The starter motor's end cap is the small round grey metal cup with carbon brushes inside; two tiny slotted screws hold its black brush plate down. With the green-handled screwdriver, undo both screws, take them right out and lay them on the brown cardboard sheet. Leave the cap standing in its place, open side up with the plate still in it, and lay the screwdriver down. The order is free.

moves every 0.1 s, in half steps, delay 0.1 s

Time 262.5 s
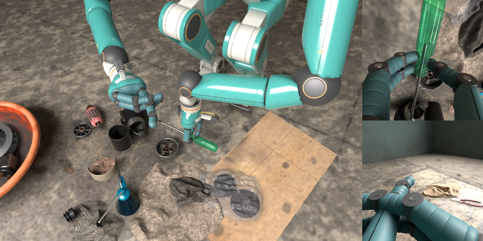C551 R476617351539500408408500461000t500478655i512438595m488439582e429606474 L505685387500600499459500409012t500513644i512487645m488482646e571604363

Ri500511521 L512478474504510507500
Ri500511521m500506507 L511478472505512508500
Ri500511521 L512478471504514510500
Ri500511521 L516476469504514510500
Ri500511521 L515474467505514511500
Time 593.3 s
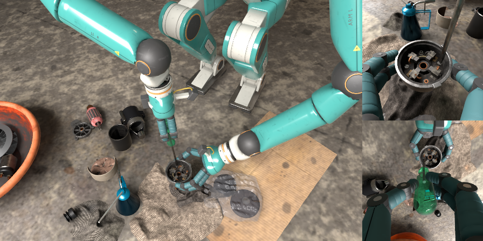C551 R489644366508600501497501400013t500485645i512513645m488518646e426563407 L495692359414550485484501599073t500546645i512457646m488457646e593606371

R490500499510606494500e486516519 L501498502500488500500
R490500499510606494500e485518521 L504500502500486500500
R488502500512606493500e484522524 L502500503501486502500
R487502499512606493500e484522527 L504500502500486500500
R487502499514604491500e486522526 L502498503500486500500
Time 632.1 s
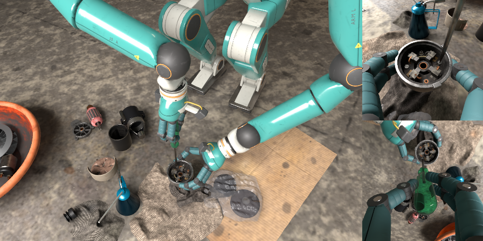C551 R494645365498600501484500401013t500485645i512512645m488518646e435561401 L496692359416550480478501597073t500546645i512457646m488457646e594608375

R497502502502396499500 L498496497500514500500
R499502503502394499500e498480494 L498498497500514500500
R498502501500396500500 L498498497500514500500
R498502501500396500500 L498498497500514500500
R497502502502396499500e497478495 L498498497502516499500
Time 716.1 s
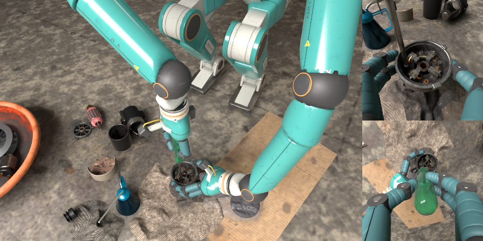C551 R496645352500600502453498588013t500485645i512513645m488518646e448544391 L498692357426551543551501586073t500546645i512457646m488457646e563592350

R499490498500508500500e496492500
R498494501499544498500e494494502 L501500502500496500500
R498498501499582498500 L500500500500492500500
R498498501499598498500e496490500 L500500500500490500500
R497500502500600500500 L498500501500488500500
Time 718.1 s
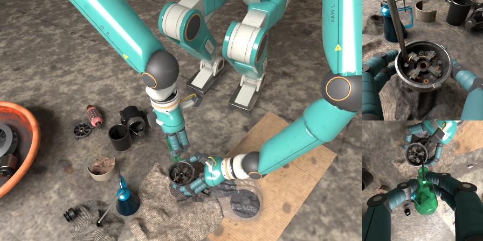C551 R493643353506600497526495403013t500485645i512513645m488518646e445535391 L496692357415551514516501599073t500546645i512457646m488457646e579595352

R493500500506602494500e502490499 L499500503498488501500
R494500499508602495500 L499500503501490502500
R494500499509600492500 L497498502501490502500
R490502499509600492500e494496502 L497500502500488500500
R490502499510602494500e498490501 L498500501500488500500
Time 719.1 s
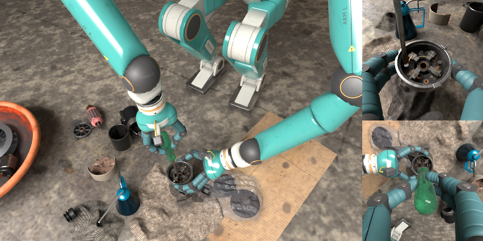C551 R488644353516599498402516509013t500485645i512513645m488518646e443532392 L495692358414551495495501600073t500546645i512457646m488457646e588601361

R485502502517592489500 L498500501500490500500
R492500498510558494500
R498502501503520498500 L502500499500498500500
hold
hold
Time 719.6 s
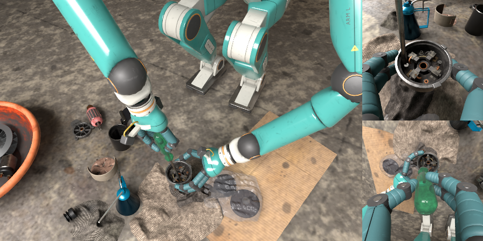C551 R486645353520598498416518551013t500485645i512513645m488518646e441531393 L495692358415551491490501600073t500546645i512457646m488457646e590602364

R499502498500498500500
R496506498500496500500
R496508498
R499506498
R502504499
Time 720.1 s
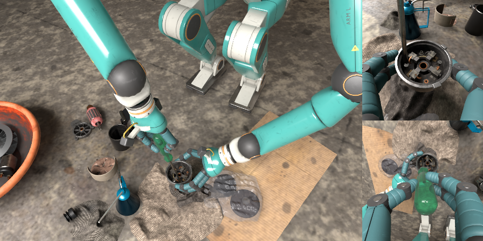C551 R486646353520598499415518550013t500485645i512513645m488518646e441533393 L495692358415551491490501600073t500546645i512457646m488457646e590602364

hold
hold
R501498502
R502494499
R502496499
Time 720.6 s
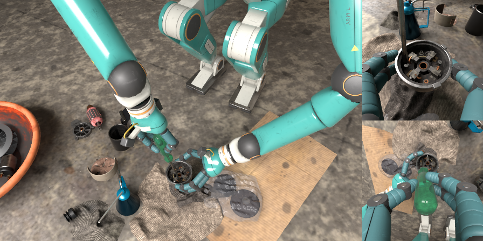C551 R486646353520598499415518550013t500485645i512513645m488518646e441533393 L495692358414551491490501600073t500546645i512457646m488457646e589602364

R500500500499500498500
R500504500
R500506500
hold
hold
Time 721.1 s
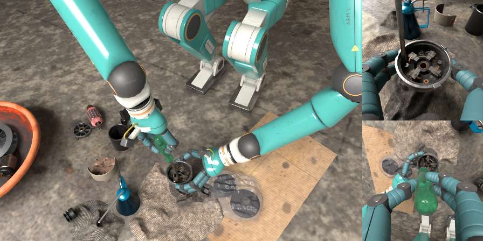C551 R486646353521598498415519550013t500485645i512513645m488518646e441534393 L495692358415551491490501600073t500546645i512457646m488457646e589602364

hold
R499498503
R499494503
hold
R500500500
R500504500
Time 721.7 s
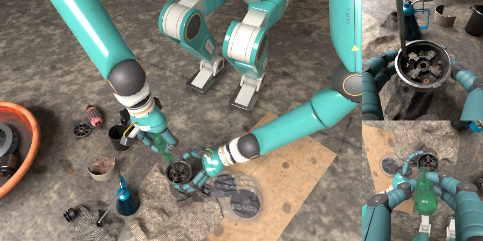C551 R486646353521598498415519550013t500485645i512513645m488518646e441533393 L495692358414551491490501600073t500546645i512457646m488457646e589602364

R500506500
hold
hold
hold
R494502502
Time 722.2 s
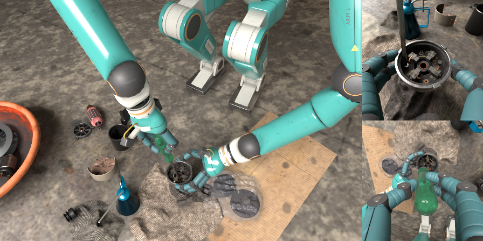C551 R486646353521598498415519550013t500486645i512513645m488518646e441534393 L495692358415551491490501600073t500546645i512457646m488457646e589602364

R490502504
R492502503
R494502502
hold
hold
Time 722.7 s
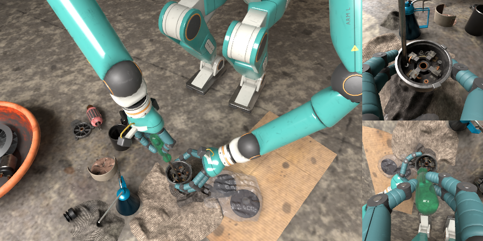C551 R484646354521598498415519550013t500486645i512513645m488518646e439534394 L495692358414551491490501600073t500546645i512457646m488457646e589602364

hold
R498502501
R496502500
R494500502
hold
R498500501
hold
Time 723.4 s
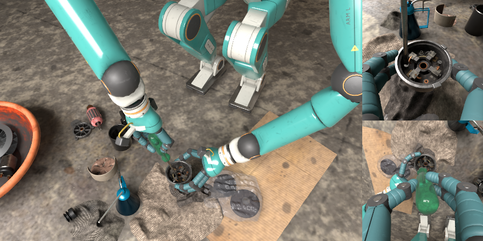C551 R483646354521598498415519550013t500486645i512513646m488518646e438534394 L495692358414551491490501600073t500546645i512457646m488457646e589602364

hold
hold
R506500498502496506500
R517498497500492512500
R532496494503502517500
R543498494507514522500
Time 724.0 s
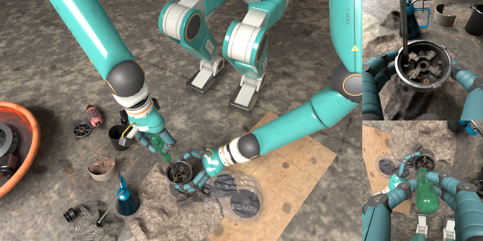C551 R485646353516599499413515547013t500486645i512513646m488518646e445532391 L495692358415551491490501600073t500546645i512457646m488457646e589602364

R553500490506508525500
R554502492503494524500e594502481
R536502496502478515500e562504489
R513502499502466506500
R500504500501462502500
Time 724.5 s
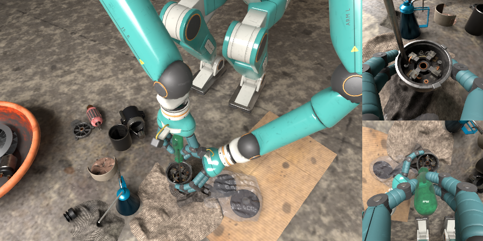C551 R496645352498600502410498543013t500486645i512512645m488518646e462531388 L495692358414551491490501600073t500546645i512457646m488457646e590602364

R501506502500462500500
R501504502499462498500
R499504503500464500500
R499504503500476500500
hold
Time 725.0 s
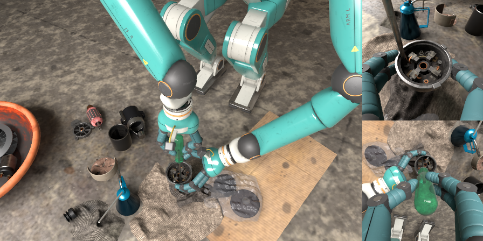C551 R496645352497600502401497511013t500486645i512512645m488518646e461532388 L495692358414551491490501600073t500546645i512457646m488457646e590602364

hold
R519504504498500508500
R536502508496498519500
R540502510497494521500e562506497
R532504510496492517500e547512499
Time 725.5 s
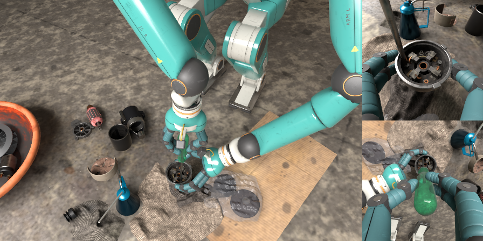C551 R502645353487599499401487507013t500485645i512512645m488518646e471532387 L495692358414551491490501600073t500546645i512457646m488457646e590602364

R522504505496502509500
R511502502497512502500
R504502502499506498500
R503500501502494499500
hold
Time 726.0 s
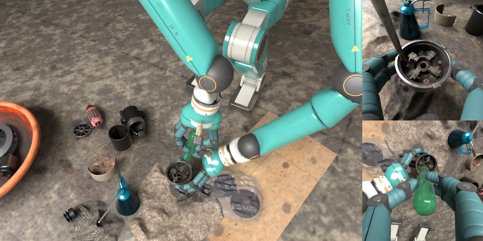C551 R505646354483598498402483509013t500485645i512512645m488518646e475533387 L495692358414551491490501600073t500546645i512457646m488457646e590602364

R503500501500498500500
hold
R500500500
hold
hold
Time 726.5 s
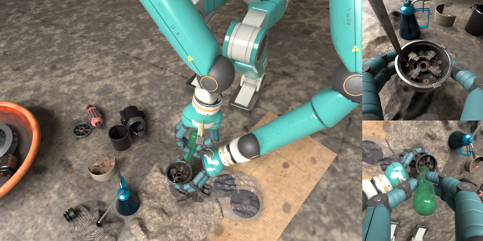C551 R505646354482598498402483507013t500485645i512512645m488518646e475534387 L495692358414551491490501600073t500546645i512457646m488457646e590602364

R489500498502498492500
R478498495503496486500
R471498495505494485500
R471500495505490485500
R470502493503486486500
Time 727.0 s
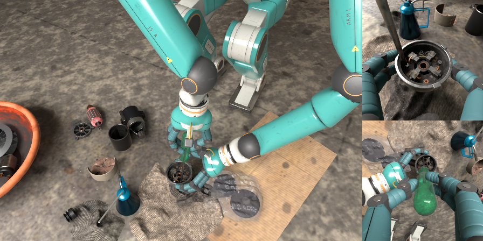C551 R499646353494600500400494501013t500485645i512512645m488518646e464534387 L495692358415551491490501600073t500546645i512457646m488457646e590602364

R472502494504486488500
R483502496503490493500
hold
hold
R498504501
R498504501500492500500
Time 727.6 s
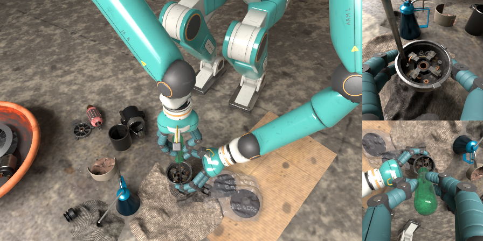C551 R496645352498600502400499495013t500485645i512512645m488518646e458535388 L495692358415551491490501600073t500546645i512457646m488457646e589602364

R501504502500456500500e502504499 L500498500498506501500
R502504503501418502500 L502498499498510501500
R500504504499398503500 L503496498500512500500
R500504504498394501500e491508501 L503496498500514500500
R500504504500394500500 L502498496497514499500
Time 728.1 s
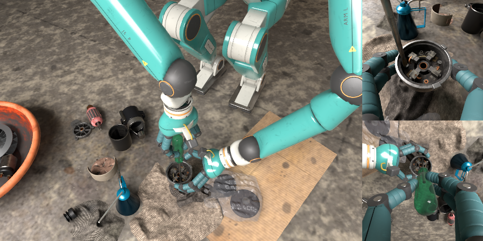C551 R497646352498600500428498431013t500485645i512512645m488518646e456536389 L495692358414551499499501600073t500546645i512457646m488457646e586599358

R500504504501392502500e492506503 L503498498499512498500
R500504504501394502500 L504498500500512500500
R500504504500394500500e494504502 L503498498498512501500
R498504504500394500500 L503498498500514500500
R497502502500394500500 L503496498500514500500
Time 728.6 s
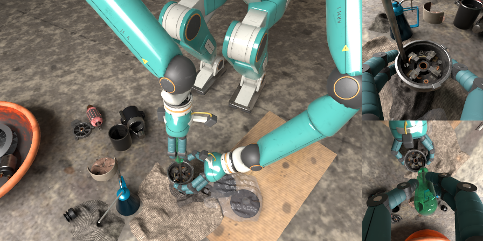C551 R497645353499600498518498402013t500485645i512512645m488518646e453537389 L496692358414551509511501599073t500546645i512457646m488457646e580596354

R497504502500394500500e489508502 L503498498499512498500
R497504502498394501500 L502498499499512498500
R499504503498394501500 L502498496498512501500
R497504502501394502500e490512504 L503498498498514501500
R496504500501394502500 L502498499500514500500
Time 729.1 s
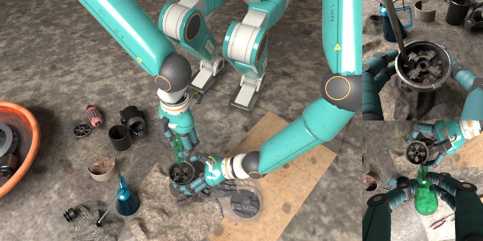C551 R496646354501600497588498452013t500485645i512512645m488518646e449539390 L497692358416551518522501598073t500546645i512457646m488457646e576594351

R497504499500394500500e492510503 L502496499500512500500
R498504501500392500500 L502498496500512500500
R500504500500392500500e498510501 L504498495498514501500
R499504498500394500500 L502496496497514499500
R499504498501394502500 L501496497499512498500
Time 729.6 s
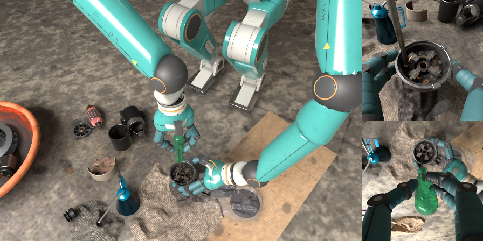C551 R495645353503600499588498548013t500485645i512512645m488518646e447541391 L498692358419551529534501594073t500546645i512457646m488457646e570592349

R499504498501394502500e503512501 L501498497500512500500
R500504500500394500500 L503498498498512501500
R500504500500394500500e504508500 L502498496498512501500
R500504500501394502500 L502498496500514500500
R502504499501394502500 L502498496500514500500
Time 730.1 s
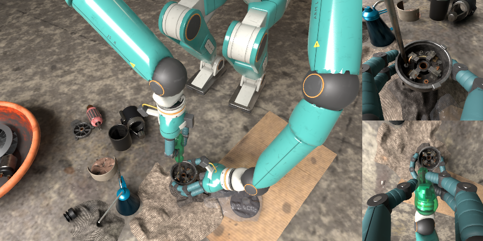C551 R495645352502600501509499600013t500485645i512512645m488518646e447543391 L498692357423551538545501589073t500546645i512457646m488457646e565592350

R502504499503402501500e508510497 L502498496500512500500
R503504501500438500500
R503502501500476500500
R499498503 L500498500497500499500
R501494502
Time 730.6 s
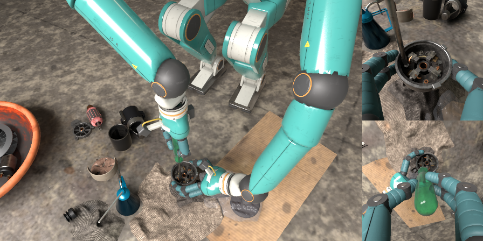C551 R495645352501600502453499588013t500485645i512512645m488518646e448544391 L498692357426551543551501586073t500546645i512457646m488457646e563593350

R501490502
R500484500
R499476498 L502500499
R502472499
R501480502
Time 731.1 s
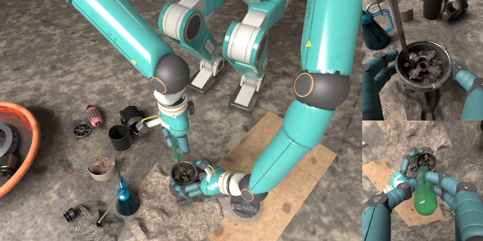C551 R495641352501600502453498588013t500485645i512512645m488518646e446541391 L498692357426551543551501586073t500546645i512457646m488457646e563592349

hold
hold
hold
R502486499
R499470498500506500500
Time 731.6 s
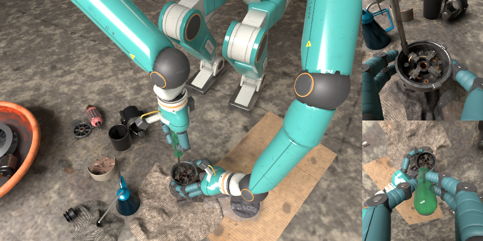C551 R495637352501600502454498589013t500485645i512512645m488518646e446539391 L498692357426551543551501586073t500546645i512457646m488457646e563592349

R496462498500538500500e493468500
R492466498500572500500e493468500
R491476496500588500500e492474503
R491490496500590500500e495484503
R491496496500592500500e497488502
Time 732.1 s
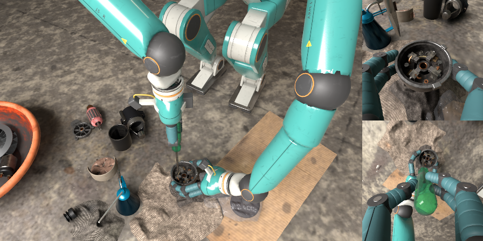C551 R494631352502600502513498599013t500485645i512512645m488518646e444532392 L498692357426551543551502586073t500546645i512457646m488457646e563592350

R491498496500592500500e497488502 L501500502
R493498497500590500500e498488501 L497500507501498502500
R492496498500590500500 L494500516501496502500
R493496497500590500500 L489500528500492500500
R493496497500592500500e503484501 L483498541500488500500
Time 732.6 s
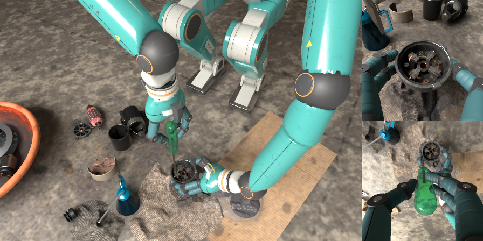C551 R491631351502600500584498555013t500485645i512512645m488518646e443530392 L497692360424551541548501588073t500546645i512457646m488457646e565592349

R495496496500592500500 L479498553500486500500
R494496494500590500500e508486497 L478500559500484500500
R494498494499590498500e508484497 L476500560500484500500
R493496497500590500500e506486498 L476500560500484500500
R494494494500592500500 L476504560500484500500
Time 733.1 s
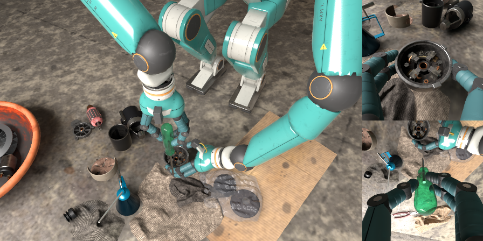C551 R490630349501600498596498473013t500485645i512512645m488518646e445526392 L490692375419551529534501594073t500546645i512457646m488457646e573596353

R494496494500592500500e512486497 L479512556500486500500
R494498494500590500500e517482497 L480518551498486501500
R496496493500590500500e512490497 L483522544498486501500
R495496492499592498500e497506499 L487528539500488500500
R493496493500590500500 L490528532500492500500
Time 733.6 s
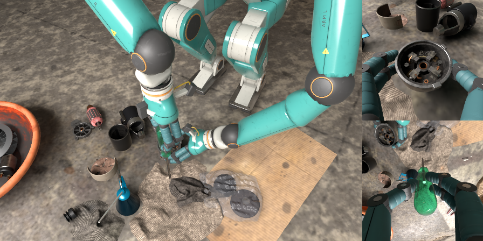C551 R488629347500600498542498409013t500485645i512512645m488518646e447524391 L485698388416551518522502597073t500546645i512457646m488457646e576607367

R493498493500590500500 L494528520500494500500
R493496493498590501500 L498526508
R493496493500592500500e497502502 L499522503
R492496491500592500500e500504500 L498518501
R490498492500592500500e508498497 L500516500
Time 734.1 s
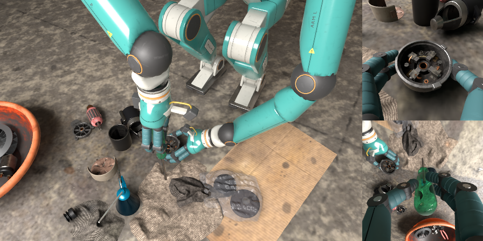C551 R486628345498600499459498409013t500485645i512512645m488518646e448524391 L484704391416551516520502598073t500546645i512457646m488457646e571610374

R493496493498584501500 L500512500
R495498496498552501500 L502508499
R499500498500518500500 L500506500
L499504498
hold
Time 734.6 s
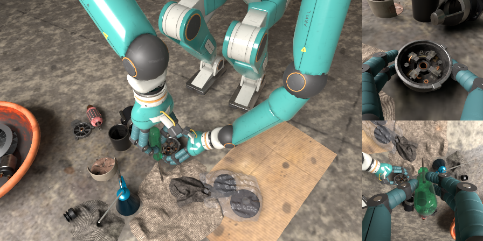C551 R485628344497600500426498433013t500485645i512512645m488518646e449523391 L484706391415551516520502598073t500546645i512457646m488457646e568611375

hold
Lt500482498i500515499m500515498
Lt500499500i500500501m500500501
L500502500t500501500i500499500m500498500
Lt500502500i500497500m500497500
Lt500503500i500497499m500497499
Lt500507500i500492500m500492500
